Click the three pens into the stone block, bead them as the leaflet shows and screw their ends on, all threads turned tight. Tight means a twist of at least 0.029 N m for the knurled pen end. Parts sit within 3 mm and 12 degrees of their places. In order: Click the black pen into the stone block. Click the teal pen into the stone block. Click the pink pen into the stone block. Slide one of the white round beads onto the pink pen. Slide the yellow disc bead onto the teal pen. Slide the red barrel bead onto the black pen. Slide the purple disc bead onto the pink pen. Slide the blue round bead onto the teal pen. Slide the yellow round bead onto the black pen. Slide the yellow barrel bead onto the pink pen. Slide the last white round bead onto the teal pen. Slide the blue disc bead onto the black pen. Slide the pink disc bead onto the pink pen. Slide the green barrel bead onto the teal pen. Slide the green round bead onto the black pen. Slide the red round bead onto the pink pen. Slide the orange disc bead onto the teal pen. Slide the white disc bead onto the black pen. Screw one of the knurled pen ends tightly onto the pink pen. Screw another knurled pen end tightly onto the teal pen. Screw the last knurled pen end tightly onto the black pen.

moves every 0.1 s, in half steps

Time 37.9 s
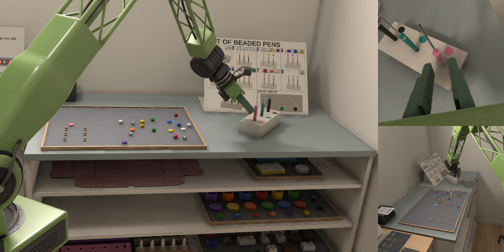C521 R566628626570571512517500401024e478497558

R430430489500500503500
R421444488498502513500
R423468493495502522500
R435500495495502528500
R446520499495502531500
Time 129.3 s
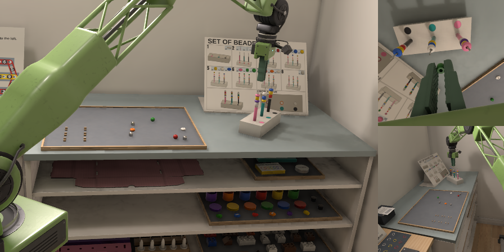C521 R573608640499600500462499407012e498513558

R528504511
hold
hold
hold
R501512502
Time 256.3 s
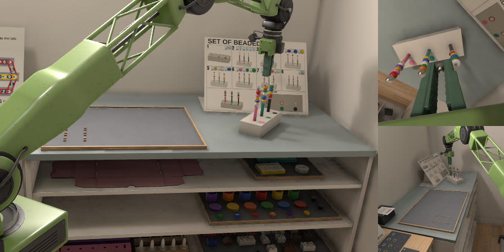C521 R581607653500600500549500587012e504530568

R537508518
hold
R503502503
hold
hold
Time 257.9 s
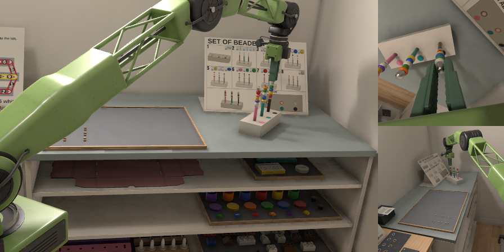C521 R586612655500600500549500587012e508538571

R500514500
hold
hold
hold
R500508500500534500500
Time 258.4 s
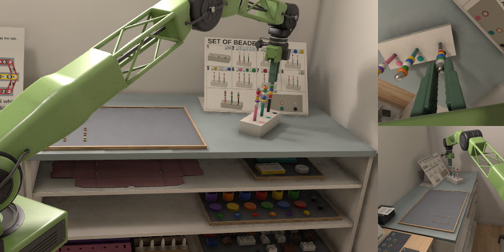C521 R585612655500600500551500586012e508538571

R500508500500568500500
R500508500500580500500
R501508502500582500500
R501508502500582500500
R500508503500582500500
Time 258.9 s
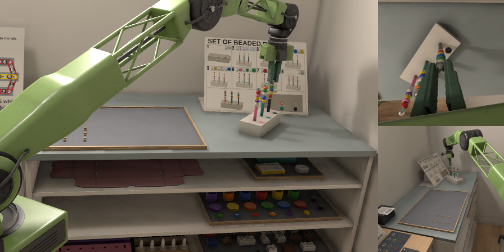C521 R585612655500600500596500530012e507538570

R498508501500584500500
R500508500500584500500
R501508502501582502500
R501508502501582502500
R500508500500582500500
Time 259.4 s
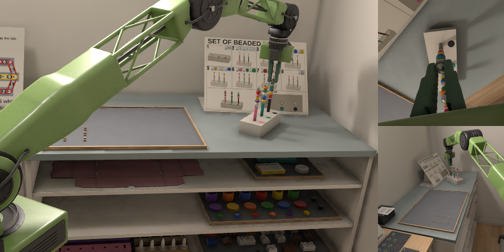C521 R585612655500600501590500456012e507537570

R498508501500582500500
R500508503500584500500
R501508502498584501500
R501508502498582501500
R501508502500582500500
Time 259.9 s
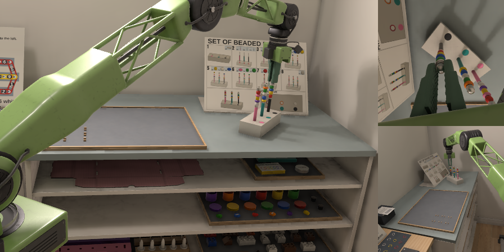C521 R585612655500600500535500406012e507538571

R498508501500582500500
R498508501500582500500
R501508502500584500500
R501508502500584500500
R501508502500582500500
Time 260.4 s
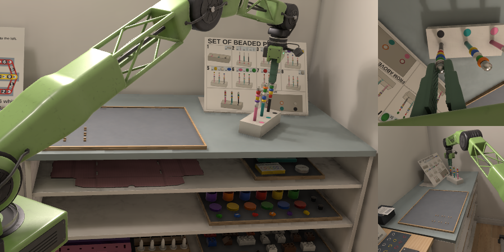C521 R585612655500600500461500408012e507538571

R500508503500582500500
R500508503500582500500
R501508502500582500500
R501508502501582502500
R501508502501584502500
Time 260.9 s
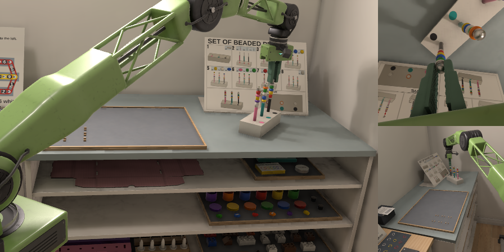C521 R585612655500600500409500459012e508538571

R500506500500584500500
R500506500500582500500
R501506502500582500500
R501506502500582500500
R501506502500580500500
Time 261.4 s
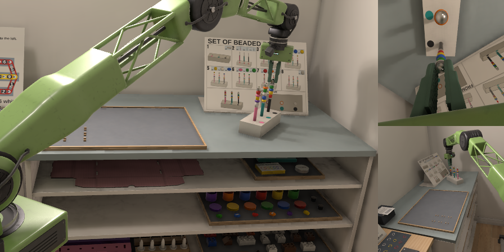C521 R585612655500600500405500533012e508538571

R500502500500556500500
R501496502500524500500
hold
hold
hold
R500494500500500500508
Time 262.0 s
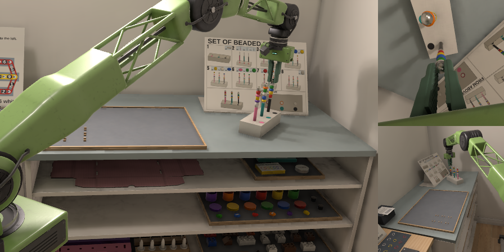C521 R585612655500600500413500549012e508538571

hold
hold
hold
R500502500500488500500
R498502501500456500500
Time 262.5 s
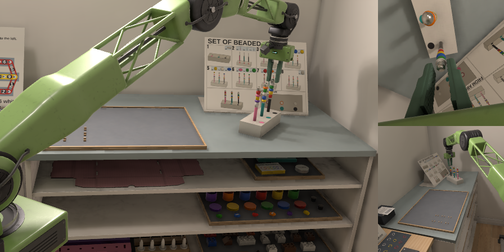C521 R586612655500600500411500546020e508538571

R498500501500430500500
R500500500500418500500
R500500500500416500500
R500502500500416500500
R500500500500418500500
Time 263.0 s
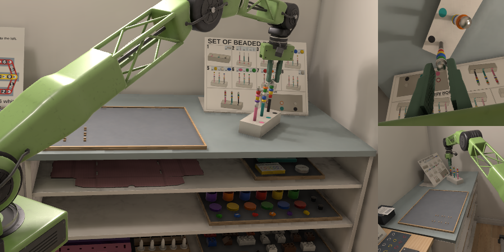C521 R585612656500600500403500476020e508538571

R499500498500418500500
R499500498500418500500
R500500500500416500500
R500500500500416500500
R500502500500418500500
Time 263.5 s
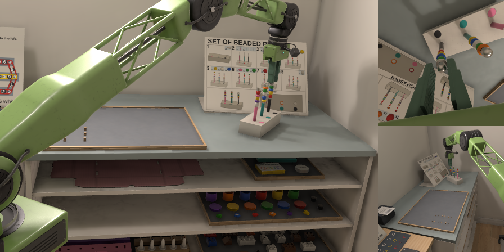C521 R585612655500600500447500415020e507538571

R500500500500418500500
R500500500500416500500
R500500500500416500500
R500500500500418500500
R500500500500418500500
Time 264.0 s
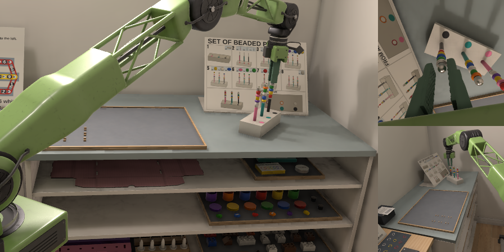C521 R585612655500600500521500402020e507538571

R500500500500416500500
R500500500500416500500
R500502500500418500500
R502500499500418500500
R502498499500418500500
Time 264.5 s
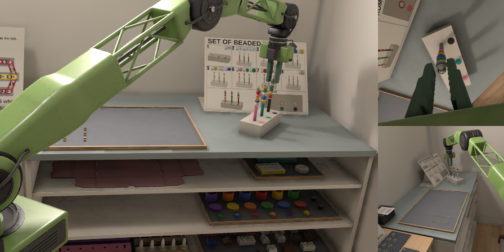C521 R585612655500600500583500444020e507538570

R500500500500416500500
R500502500500416500500
R500500500500418500500
R500500500500418500500
R500500500500416500500
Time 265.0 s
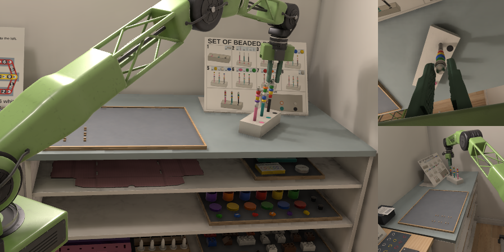C521 R585612655500600500599500517020e508538570

R500500500500416500500
R500502500500418500500
R500500500500418500500
R500500500500416500500
R501500502500416500500
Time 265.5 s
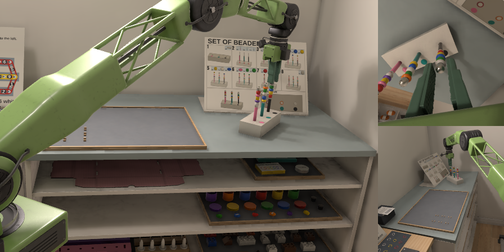C521 R585612655500600500558500581020e508538571

R500500500500418500500
R500500500500418500500
R500500500502418499500
R500502500502416499500
R500500500500416500500
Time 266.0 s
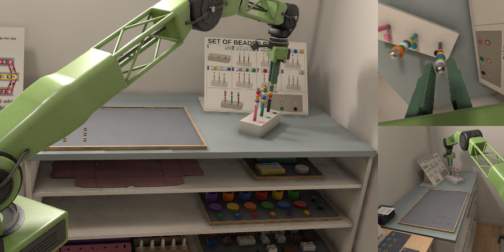C521 R585612655500600500486500599020e507538570

R501500502500418500500
R500500503500436500500
R499498498500468500500
hold
hold
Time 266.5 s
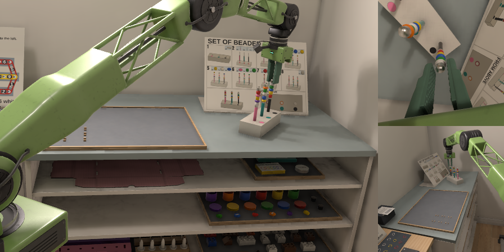C521 R585612655500600500444500583020e508538571

hold
R500500500500500500489
hold
hold
hold
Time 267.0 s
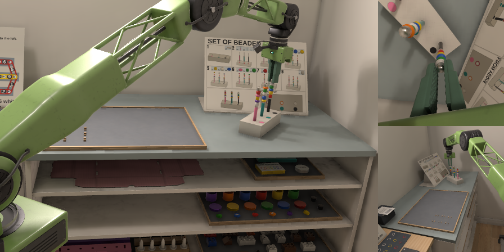C521 R585612655500600500444500583012e508538570

R500500500500518500500
R500500500500552500500
R500500500500574500500
R500500500500582500500
R500500500500584500500
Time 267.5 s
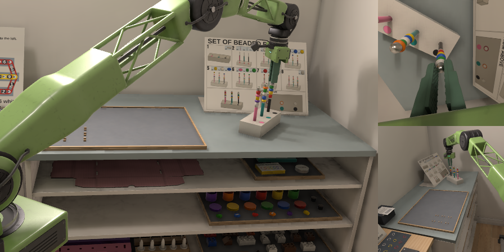C521 R586612655500600500488500599012e508538570

R500500500500584500500
R498500501500582500500
R498500501500582500500
R500500500500584500500
R501500502500584500500
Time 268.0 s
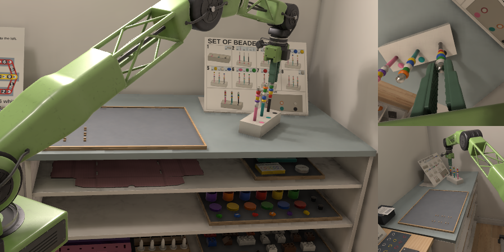C521 R586612655500600500561500579012e507538570

R500500503500582500500
R498500501500582500500
R500500500501584502500
R500500500501584502500
R500500500500582500500
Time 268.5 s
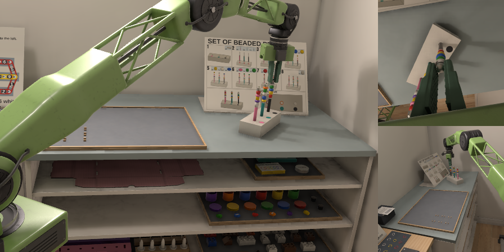C521 R585612655499600500599501515012e508538570

R500500503500582500500
R500500503500584500500
R500500500500584500500
R498500501500582500500
R501500502500582500500
